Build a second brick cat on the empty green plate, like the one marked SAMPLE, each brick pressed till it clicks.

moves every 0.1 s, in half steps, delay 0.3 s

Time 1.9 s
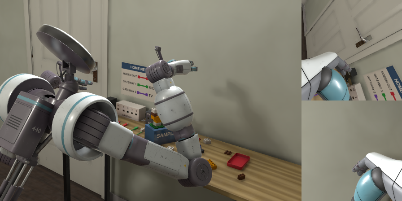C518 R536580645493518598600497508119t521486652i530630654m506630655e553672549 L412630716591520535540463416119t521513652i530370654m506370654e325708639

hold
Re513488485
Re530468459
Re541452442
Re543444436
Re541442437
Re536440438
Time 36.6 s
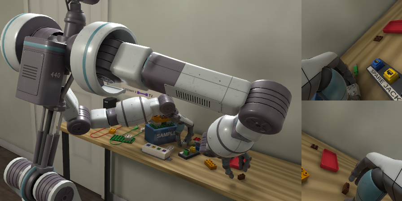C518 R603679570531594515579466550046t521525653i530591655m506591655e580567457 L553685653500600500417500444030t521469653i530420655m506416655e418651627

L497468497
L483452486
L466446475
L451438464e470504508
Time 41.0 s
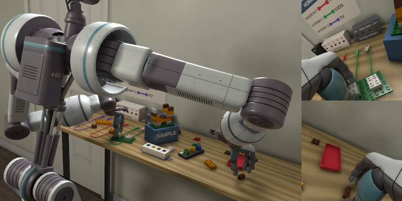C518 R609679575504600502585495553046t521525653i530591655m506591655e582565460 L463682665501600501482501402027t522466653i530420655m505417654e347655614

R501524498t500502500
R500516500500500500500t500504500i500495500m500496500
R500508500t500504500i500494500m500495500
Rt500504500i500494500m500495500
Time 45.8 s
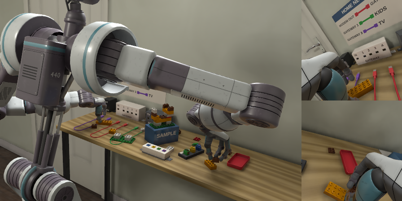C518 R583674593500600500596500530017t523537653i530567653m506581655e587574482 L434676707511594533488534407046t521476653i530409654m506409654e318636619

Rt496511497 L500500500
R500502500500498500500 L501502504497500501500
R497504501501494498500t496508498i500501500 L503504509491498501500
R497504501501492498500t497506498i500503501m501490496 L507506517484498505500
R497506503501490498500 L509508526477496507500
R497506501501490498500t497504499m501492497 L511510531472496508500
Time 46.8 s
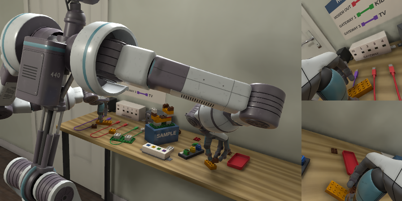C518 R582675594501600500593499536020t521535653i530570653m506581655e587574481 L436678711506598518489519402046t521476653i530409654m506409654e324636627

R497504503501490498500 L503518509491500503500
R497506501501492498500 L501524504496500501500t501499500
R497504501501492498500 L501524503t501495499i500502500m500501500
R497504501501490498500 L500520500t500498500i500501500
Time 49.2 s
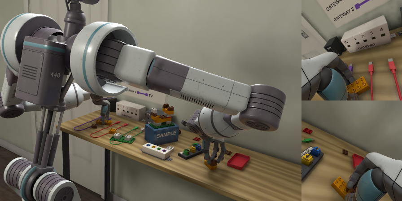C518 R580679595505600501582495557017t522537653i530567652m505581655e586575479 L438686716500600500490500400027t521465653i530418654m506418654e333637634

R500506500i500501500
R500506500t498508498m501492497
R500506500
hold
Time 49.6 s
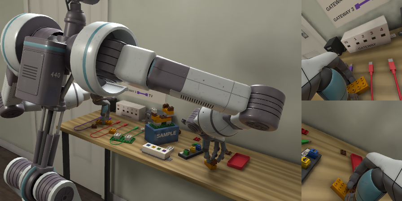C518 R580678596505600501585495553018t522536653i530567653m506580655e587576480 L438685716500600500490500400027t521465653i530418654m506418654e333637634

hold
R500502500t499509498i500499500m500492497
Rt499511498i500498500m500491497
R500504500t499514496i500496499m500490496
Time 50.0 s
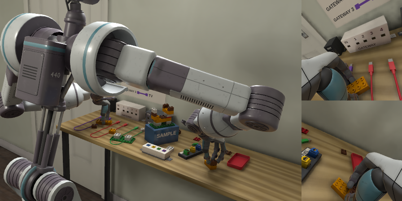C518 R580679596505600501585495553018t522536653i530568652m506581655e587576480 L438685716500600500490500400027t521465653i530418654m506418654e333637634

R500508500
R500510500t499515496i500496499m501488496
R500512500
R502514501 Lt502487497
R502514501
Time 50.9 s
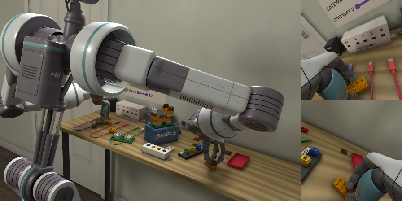C518 R580680596505600501585495553015t521537653i530564652m505581655e587577481 L438685716500600500490500400027t522465653i530418654m506418654e333637634

R500502500t500504499i500499500m500497499 L506464495
R500502500t500499500i500501500m499500500 L518452476500502500500
Rm500501500 L530454451500506500500
Rt500499500i500501500 L543456428500508500500e510506501
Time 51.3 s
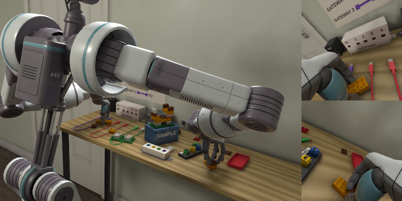C518 R580680596505600501585495553015t521537653i530564652m506581655e587577481 L438683716500600500490500400027t522465653i530418654m506418654e333637634

Rt500499500i500502500m501501500e503494505 L551460415500508500500e519510500
Rt500497500i500504501m500502500 L556470408500508500500e526518496
Rt500493500i500513501m500506499 L559482405500510500500
Rt500492500i500520502m500508499 L559496403499510502500
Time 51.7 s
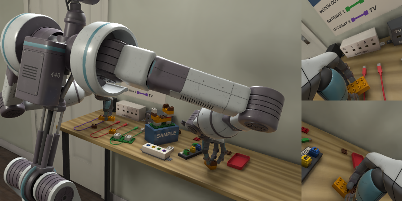C518 R580680596505600501585495553019t521535653i530565652m505583655e587577481 L445674705501600500486501401027t522465653i530418654m506418654e334637635

R500496500t500495500m500505500 L559502405500510500500
R500480500t500499500i500510501m501500500 L556510408500510500500e539530481
R500468500m500498500 L552516414498508499500e538528480
R500474500 L545514428498506499500
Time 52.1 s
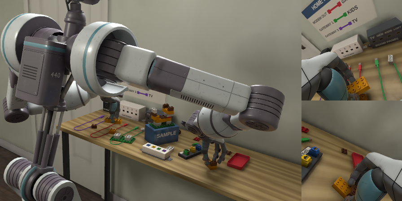C518 R580681596505600501585495553037t521528653i530582654m505590654e587576481 L457670685501600501480501402027t522465653i530418654m506418654e340642632

Rm500499500 L536516440498506499500
R500500500 L526514458
L517508472500504500500
L509502486
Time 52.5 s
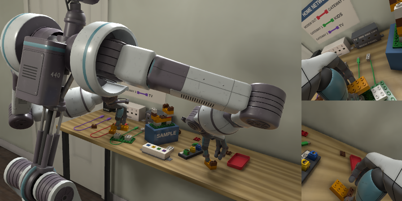C518 R580676596505600501585495553040t521528653i530587654m506589654e587574480 L467673669501600501475501403027t522465653i530418654m506418654e348648628

L502502494
hold
hold
Ri500501500
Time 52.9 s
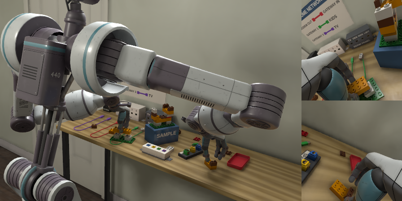C518 R580676596505600501585495553040t521528653i530588654m506588654e587574480 L470675663501600501472502404027t522465653i530418654m506418654e351651625

Rt500495501i499507502m500495497
Rt500483503i497519503m501480484
Rt500469501i494532500m502469463
Rt500467498i493531497m502473453
Rt500476496i495521496m502488463
Rm501498477
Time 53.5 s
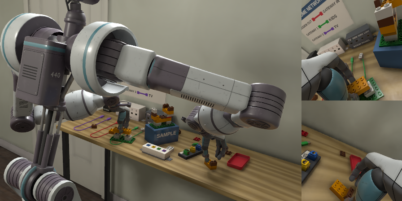C518 R580676596505600501585495553046t521521655i529597656m506580649e587574480 L470675663501600501472501404027t522465653i530418654m506418654e350651625

Rm500500490
Rm500500495
hold
hold
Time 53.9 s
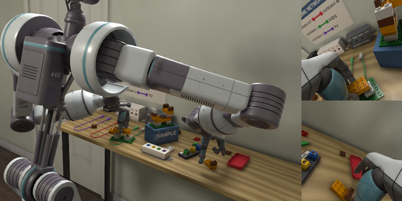C518 R580676596505600501585495553083t521488652i522628653m509554598e587574480 L470675663501600501472501404027t522465653i530418654m506418654e350651625

hold
hold
hold
hold
Lt502488498m500505498
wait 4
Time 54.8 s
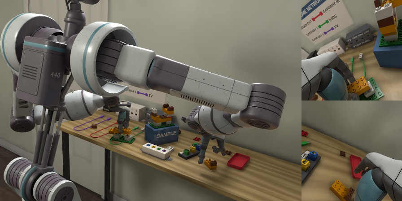C518 R580676596505600501585495553084t521487652i522629653m508554593e587574480 L470675663501600501472501404027t522465653i530418654m506418654e350651625

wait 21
Lt501487496i499508498
hold
hold
hold
hold
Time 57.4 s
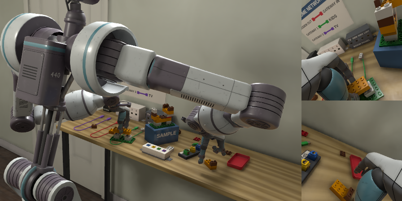C518 R580676596505600501585495553084t521487652i522629653m508554593e587574480 L470675663501600501472501404027t523466653i530418654m506418654e350651625

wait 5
Lt500488497
hold
hold
hold
hold
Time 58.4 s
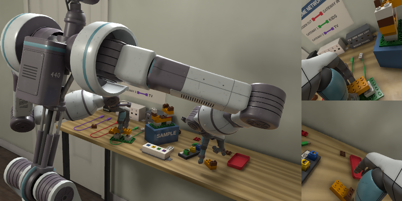C518 R580676596505600501585495553084t521487652i522629653m508554593e587574480 L470675663501600501472501404026t523465653i530418654m506418654e350651625

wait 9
L503506499500502500500
L504510499499504497500
L504512499
L504510499499502497500
L503508499
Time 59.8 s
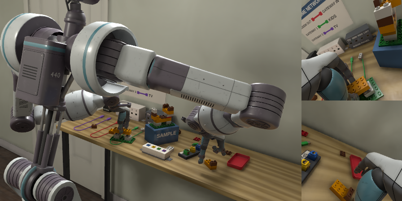C518 R580676596505600501585495553084t521487652i522629653m508554593e587574480 L470676663501600501471501404026t522465653i530418654m506418654e350651625

L501508498
L500506500
L500506500
L500504500
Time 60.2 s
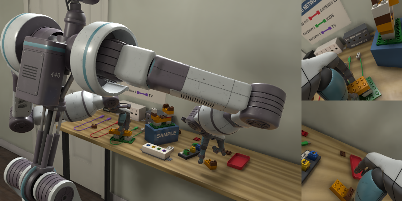C518 R580676596505600501585495553084t521487652i522629653m508554593e587574480 L471677663502600500470501405026t522465653i530418654m506418654e350651625

hold
hold
hold
hold
hold
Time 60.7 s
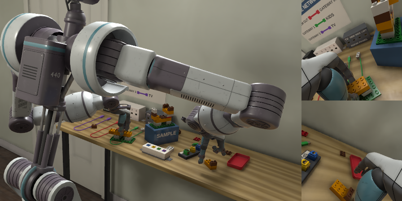C518 R580676596505600501585495553084t521487652i522629653m508554593e587574480 L471678663502600500470501405026t522465653i530418654m506418654e349651624

hold
hold
Lt499488497
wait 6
L500508500t500485496i500511497m500506498
L500514500t501474493i500517495m500509497
L498520499501502498500t502470490i500520493m500510496
L496526499499502496500t502470490e481496494
L496532501500500494500t503469489m501510497e478498491
L496536501500500494500
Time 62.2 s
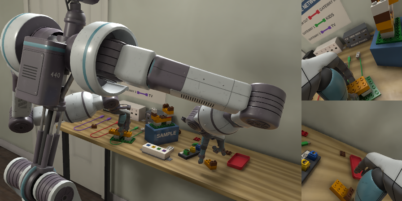C518 R580676596505600501585495553084t521487652i522629653m508554593e587574480 L471679663503600500470501405026t522465653i530419654m506419654e349651624

L498532499
hold
hold
hold
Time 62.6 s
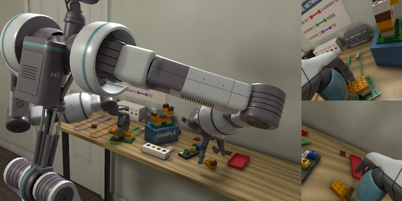C518 R580676595505600501585495553084t521487652i522629653m508554593e587574480 L471680663507600501470503405025t522464652i530419654m506419653e346650623

hold
hold
hold
hold
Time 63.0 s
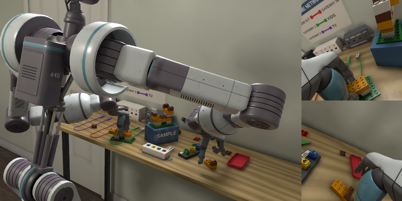C518 R580676595505600501585495553084t521487652i522629653m508554593e587574480 L471680663508600501470504405025t522464652i530419654m506419653e346650623

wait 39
R501500503t501502501 L500528500t502471490i499519494m500509497
R503488505t501509501i500497501 L500516500t501486497i499509498m500505499
R506474508501498498500t500512501i499493501 L500504500500500500500t500501500i501500500m500501500
R514472521504492493500t500513500i500490501 L500502500i501500500m501500500
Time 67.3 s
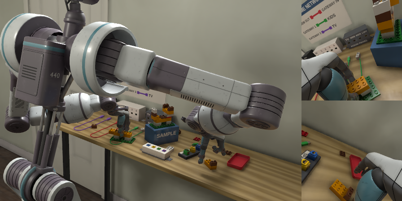C518 R580676595505600501585495553085t521487652i522629653m508554593e587574480 L471680663508600501470504405025t522464652i530419654m506419653e346650623

R523478534508488488500t500511500i500490500 Li500499500m500499500
R532490546511484485500t500511500i500491500 Lt500499500
R538498554514480483500t500510499i500490500 L500500500t500501500i500499500m500499500
R543504557514478483500t500510494i500490500e502508520 L500488500t500503500i500497500m500496500
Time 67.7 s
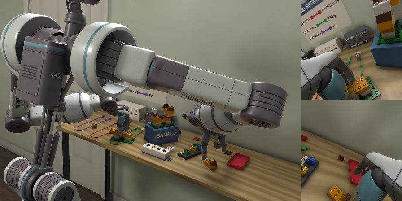C518 R582671599509600503583491556066t522501653i521619654m508554593e587573479 L471679663508600501470504405029t522467652i531417654m506418653e346651623

R544508562514478481500t501511487i500489495e503508524 L497472501t500503500i500496500
R545514564514476483500t502511482i501490489 L477464512506498500500t500503500i500498500m500498500
R544524562511478485500t501505489i502491485 L453466523512496502500t500502500m500499500
R541530557508480488500t501504493i503492486 L429472532516494501500t499502500i500499500e432466508
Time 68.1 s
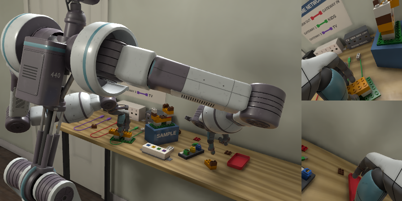C518 R591669610519597514572476565045t522515649i522606654m508554593e587574482 L471678663508600502470504405033t522468653i530415654m506415653e346650623

R538532552505480489500t501505497i499501505m500500499 L418476541520494502500t499500501i499501500m500500501e418456508
R532534544502484492500t501508497i499500508m500500497 L410478545520494502500t500497501i499504500m500503501e411448504
R525532535499488496500t500501499i501497495m500500499 L410478547518494502500i500504500e410442499
R518528524499492497500i501498492m500500501 L410480547516494501500t500496499m500501500e413436498
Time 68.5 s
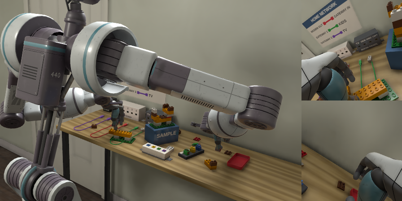C518 R600673623526594524559465573029t524524635i524593637m508554593e588578488 L460670669507599511473513405038t522471653i530413654m506413654e338646625

R512518516499494497500i501500492 L410480547515494500500t501487497i500507499m500504499e415430499
R506512508i500502500 L410480547513494500500t500498500i500501500m500501500e416422501
Rt500504499i500497500m500500498 L410480547510494501500t500494499i500504499m500503499e420416502
Rt500499500i500499498m500500501 L412478548508494500500t499506502i500497501m500499501e425408504
